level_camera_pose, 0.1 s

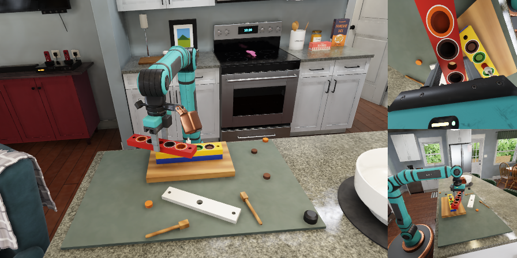R -140 462 746, -1 100 -1, 39 1 92, 51. Base. Camera 610, -3 48 88, 100 5 0
R465615437499600499539501592051 B500500500

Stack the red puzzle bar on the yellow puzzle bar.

R480609447500600500515500599047
